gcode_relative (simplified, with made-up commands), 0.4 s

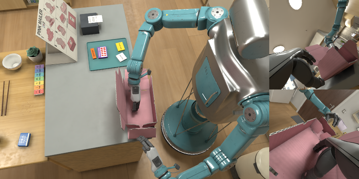R 496 -28 838, 13 -2 -99, 8 100 -1, 81, tips 15 -1 124, 21 94 125, 5 95 125. L 500 219 896, 40 -74 -54, -20 51 -84, 59, tips 15 -10 125, 21 -84 125, 4 -84 125. Base. Camera 612 421 1907, -11 -44 -89, -98 18 4

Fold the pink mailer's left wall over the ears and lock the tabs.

T1 G91 G1 X0.0 Y0.0 Z0.0 A0.0 B0.0 C0.0 S65.7
T1 M100 (index) -0.8 0.0 1.4
T2 G91 G1 X-1.5 Y-27.4 Z-21.1 A-15.3 B-11.9 C6.7 S59.4
